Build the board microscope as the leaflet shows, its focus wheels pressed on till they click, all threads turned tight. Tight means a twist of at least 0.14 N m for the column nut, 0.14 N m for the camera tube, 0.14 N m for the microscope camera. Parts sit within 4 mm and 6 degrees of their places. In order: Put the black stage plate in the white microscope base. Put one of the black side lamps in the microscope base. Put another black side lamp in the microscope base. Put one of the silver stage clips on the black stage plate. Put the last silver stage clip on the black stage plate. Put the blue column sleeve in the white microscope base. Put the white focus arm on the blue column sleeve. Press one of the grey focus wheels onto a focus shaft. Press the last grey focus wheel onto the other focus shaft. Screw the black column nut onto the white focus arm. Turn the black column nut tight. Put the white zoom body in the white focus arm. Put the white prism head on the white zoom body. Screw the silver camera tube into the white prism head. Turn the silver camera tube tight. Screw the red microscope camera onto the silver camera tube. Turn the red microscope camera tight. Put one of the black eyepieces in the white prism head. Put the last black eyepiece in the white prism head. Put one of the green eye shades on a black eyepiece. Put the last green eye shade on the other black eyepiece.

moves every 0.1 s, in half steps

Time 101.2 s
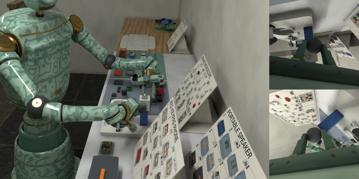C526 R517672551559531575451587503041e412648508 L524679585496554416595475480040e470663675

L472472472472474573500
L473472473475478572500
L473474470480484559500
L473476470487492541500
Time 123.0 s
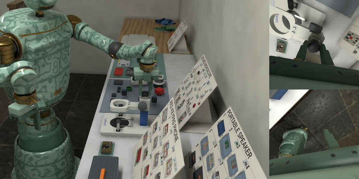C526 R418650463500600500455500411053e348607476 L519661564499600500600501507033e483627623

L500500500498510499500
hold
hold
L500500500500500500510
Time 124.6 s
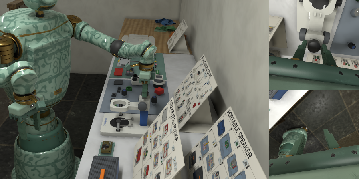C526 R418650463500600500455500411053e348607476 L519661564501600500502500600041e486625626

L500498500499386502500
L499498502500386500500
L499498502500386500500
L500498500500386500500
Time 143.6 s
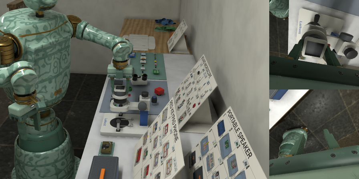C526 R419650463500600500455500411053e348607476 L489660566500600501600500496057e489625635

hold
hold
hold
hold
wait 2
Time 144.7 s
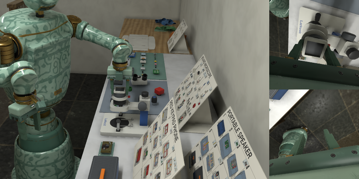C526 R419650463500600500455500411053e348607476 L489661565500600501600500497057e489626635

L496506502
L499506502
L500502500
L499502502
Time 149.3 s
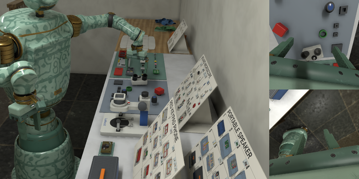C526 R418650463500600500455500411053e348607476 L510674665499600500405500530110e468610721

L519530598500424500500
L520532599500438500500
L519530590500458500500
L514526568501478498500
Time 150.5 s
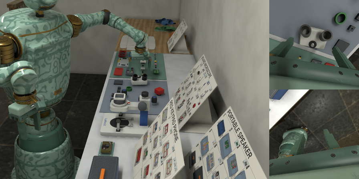C526 R418650463500600500455500411053e348607476 L515685689500600500401500487110e458608728

L500536500
L500542500
L500544500
L500544500
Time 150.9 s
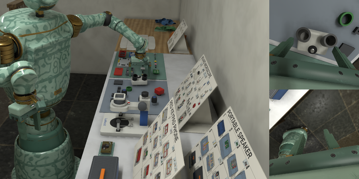C526 R418650463500600500455500411053e348607476 L515693689499600500401499487110e460610727

L500544500
L500538500
L499528502
L498516499
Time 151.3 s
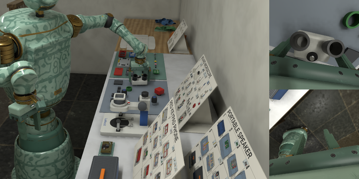C526 R419650463500600500455500411053e348607476 L515702689499600500401499487110e462612725

L500508500
hold
L499500502
L499500502500500500460
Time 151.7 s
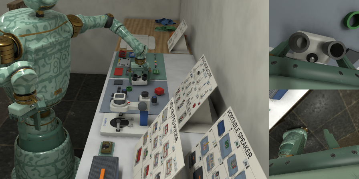C526 R418650463500600500455500411053e348607476 L515702689500600500401500487108e463613725

L499500502500500500460
L500498500500500500460
L500498500500500500490
L500498500501500498490
L500498500501500498490
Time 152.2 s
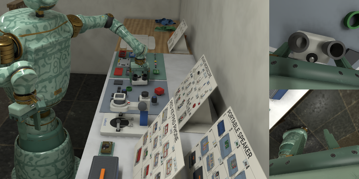C526 R418650463500600500455500411053e348607476 L515702689500600500401500487100e463613725

hold
hold
L500500500500500500500
hold
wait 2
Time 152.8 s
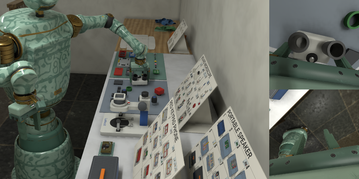C526 R418650463500600500455500411053e348607476 L515702689500600500401500487100e463613725

L498478496
L496454489500504500500
L491434467500512500500
L485422439500522500500
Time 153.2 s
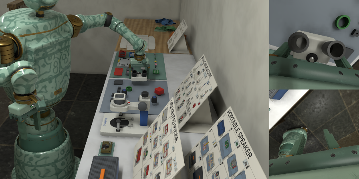C526 R418650463500600500455500411053e348607476 L514692684500600500400500493100e461611726

L481424415500534500500
L478432400500546500500
L476440390500552500500
L474444386500552500500e552510455
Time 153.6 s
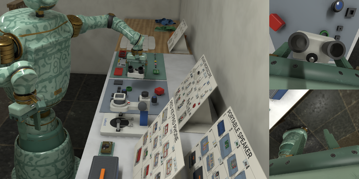C526 R419650463500600500455500411053e348607476 L509679662500600500404500527100e467612722

L474450383500552500500e560504446
L474454383500554500500
L472456382500554500500
L474458383500552500500
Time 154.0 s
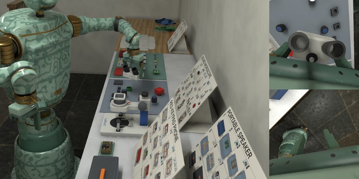C526 R419650463500600500455500411053e348607476 L504670640500600501419500558100e480613708

L472462382500552500500
L474464383500550500500
L472466382499552502500
L472466382499552502500
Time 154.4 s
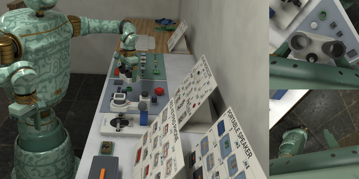C526 R419650463500600500455500411053e348607476 L498662611499600501452499588100e492613686

L472468382498552499500
L472472382498550499500
L472474382498550499500
L472478382498548499500
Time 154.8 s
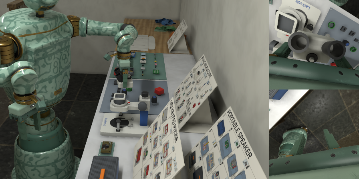C526 R419650463500600500455500411053e348607476 L492657585500600501488499599100e496611660

L476486390498536499500
L477494404498522499500
L483508432497512500500
L490516458
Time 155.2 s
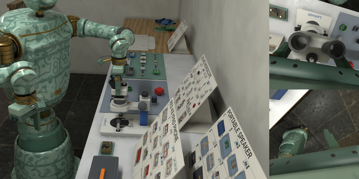C526 R418650463500600500455500411053e348607476 L488657567500600501505499600100e493611639

L497512482
hold
hold
hold
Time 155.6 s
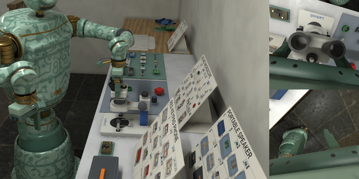C526 R419650463500600500455500411053e348607476 L488659565500600500504500600100e492613637

L500502503
L500506503
L500506503
L500504500
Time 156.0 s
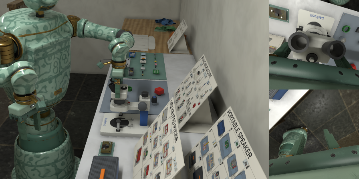C526 R419650463500600500455500411053e348607476 L488660566500600500504500600100e492614637

L500504500
L499504502
L499502502
L499502502
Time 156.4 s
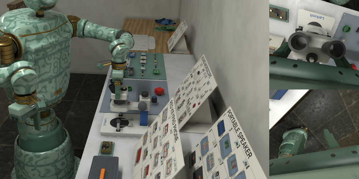C526 R419650463500600500455500411053e348607476 L488662566500600500504500600100e492615637

L500502500
L500502500
hold
hold
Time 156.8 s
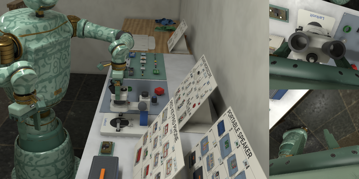C526 R418650463500600500455500411053e348607476 L488662566500600500504500600100e492615637

L499500502500500500510
hold
hold
hold
L500494500
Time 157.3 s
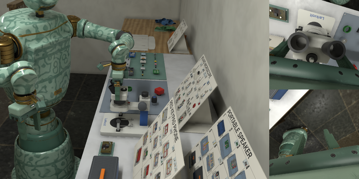C526 R418650463500600500455500411053e348607476 L488662566500600500504500600110e492615638

L500484500
L499466502e501482496
L499444502e501466496
L499434502
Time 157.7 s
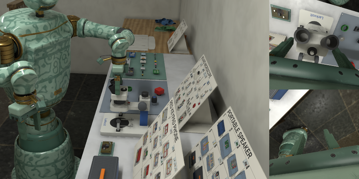C526 R419650463500600500455500411053e348607476 L488653566500600500504500600110e492611637

L499438502
L502450517502496501500
L506466541500488500500
L508484569500472500496
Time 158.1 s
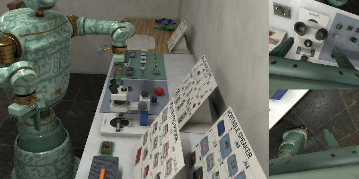C526 R418650463500600500455500411053e348607476 L489644571500600500497500600110e494603641

L511500594500454500500
L513518604500442500471
L513538604502436501500
L513558598502432501476
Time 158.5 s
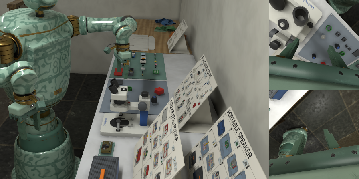C526 R418650463500600500455500411053e348607476 L491648590501600500461500592081e496601662

L510576586502432501500
L507590570500432503489e490550572
L505600553500432500500
L505606538500434500500
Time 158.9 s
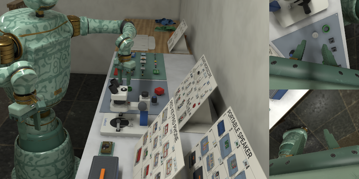C526 R418650463500600500455500411053e348607476 L493670607500600500417500556045e494610678

L503610525500438500500
L500602516500452500500
L501586508500474500500
L499560504500488500500
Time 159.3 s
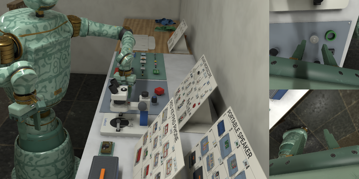C526 R418650463500600500455500411053e348607476 L494691610499600501404499529045e492621681

L499526502
hold
hold
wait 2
L500510500
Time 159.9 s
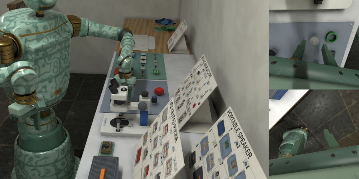C526 R418650463500600500455500411053e348607476 L494692610500600501404499528045e492623681

L500522500
L498534499
L498538499
L499534502
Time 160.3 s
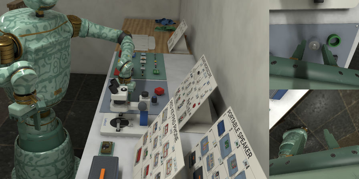C526 R418650463500600500455500411053e348607476 L494700609499600501404499528045e491627680

L500522503498500499500
L500512500
hold
L500502500
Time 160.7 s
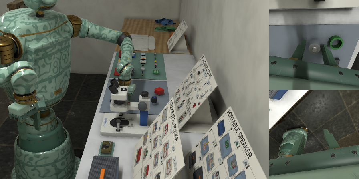C526 R418650463500600500455500411053e348607476 L494702609500600500404500528045e490629680

L499500502500500500460
L499500502500500500460
L500498500500500500471
hold
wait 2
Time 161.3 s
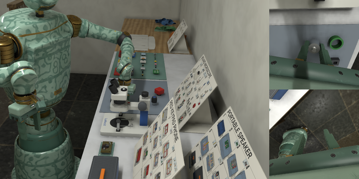C526 R418650463500600500455500411053e348607476 L494702609500600500404500528029e490629680

L499476502500496500500
L500448500500488500500
L498418496500470500500
L498398490500450500500
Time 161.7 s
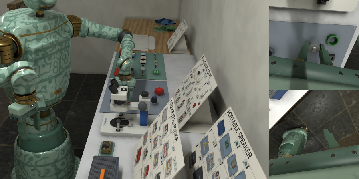C526 R419650463500600500455500411053e348607476 L494692609500600500401500517029e492623680

L500388482500436500500
L500386474502430501500
L499388460502428501500
L499392448500426500500
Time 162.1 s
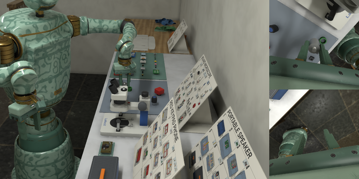C526 R418650463500600500455500411053e348607476 L494668603500600500406500467029e495607676

L499402432500426500500
L499414419499428502500
L500428408497428500500
L500444402498430499500
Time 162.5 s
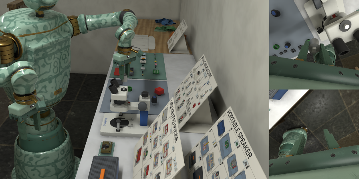C526 R418650463500600500455500411053e348607476 L494650586500600500437500422029e495591659

L498464401498440499500
L499484409498452499500
L499506435498472499500
L500520462498488499500
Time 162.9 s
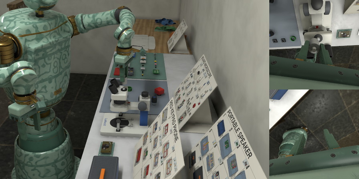C526 R418650463500600500455500411053e348607476 L494646568500600501468501405029e490585640

L501516483
hold
L499500502498500499500
hold
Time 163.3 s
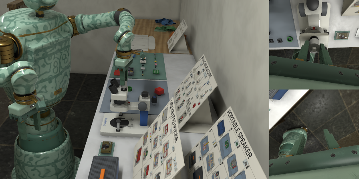C526 R418650463500600500455500411053e348607476 L494648565501600500470501405029e490587637

hold
L502504501
L502508501
L502508501
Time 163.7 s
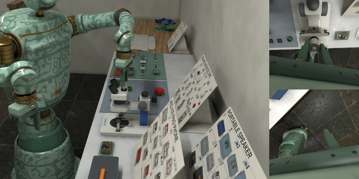C526 R418650463500600500455500411053e348607476 L494649565501600500470500405029e490587638

L500506500
L499506502
L499506502
hold
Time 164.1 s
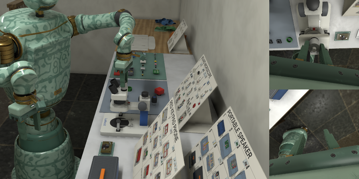C526 R418650463500600500455500411053e348607476 L494650565501600500470500405029e491588638

hold
L499500502500548500500
L499500502500594500500
L499500502500612500500
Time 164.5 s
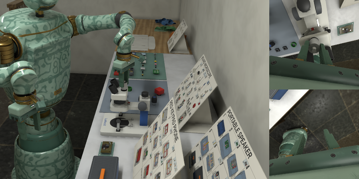C526 R418650463500600500455500411053e348607476 L494650566501600500440501420029e491591638

L500500500500614500500
L500500500500616500500
L500500500500614500500
L500500500500614500500
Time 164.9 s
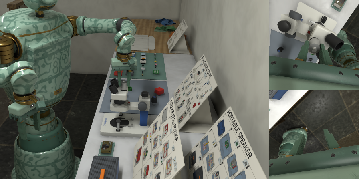C526 R418650463500600500455500411053e348607476 L494650565500600500400500494029e493599638

L500500500500614500500e501544496
L499500502500612500500
L499500502500612500500
L499500502501614498500
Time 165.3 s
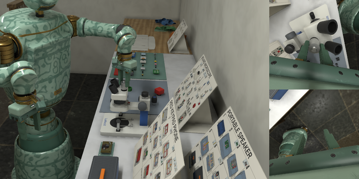C526 R418650463500600500455500411053e348607476 L494651565500600500422500563029e493608637

L500500500501616498500
L500500500500614500500e493542489
L500500500500612500500
L500500500500614500500
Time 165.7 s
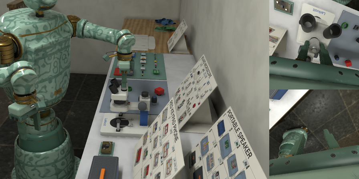C526 R418650463500600500455500411053e348607476 L494651565500600500508500600029e491616635

L500500500501614498500e497512495
L500500500501614498500e500498500
L500500500500614500500e500498500
L500500500500614500500e500502500
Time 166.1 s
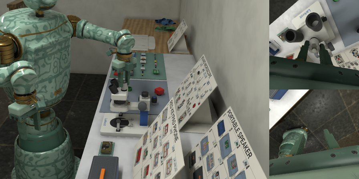C526 R418650463500600500455500411053e348607476 L494651565500600500574500568029e491617634

L500500500501614498500e500502500
L500500500501614498500e500502500
L500500500500610500500e498504499
L500500500500588500500
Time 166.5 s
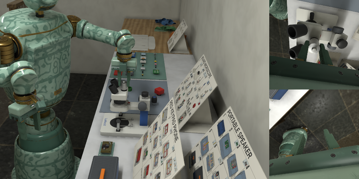C526 R418650463500600500455500411053e348607476 L494651565500600501598500479029e491618634

L500500500500562500500e497508497
L500500500500532500500
hold
hold
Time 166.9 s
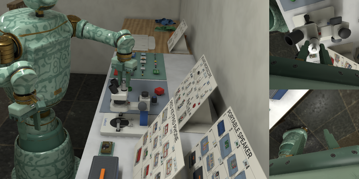C526 R418650463500600500455500411053e348607476 L494651565500600501588500452029e490618634

L500500500500500500510
hold
hold
hold
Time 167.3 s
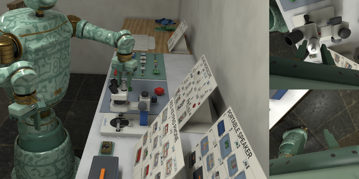C526 R418650463500600500455500411053e348607476 L494651565500600501588500452039e490619634

L497498500498492499500
L499498502498452499500
L499498502500410500500
L499498502499390502500
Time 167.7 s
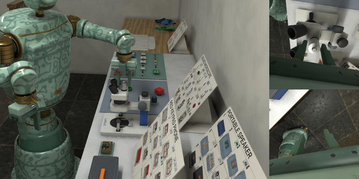C526 R418650463500600500455500411053e348607476 L494651565500600501600500496039e491615635

L499498502499386502500
L500498500499386502500
L500498500500386500500
L499498502498388499500
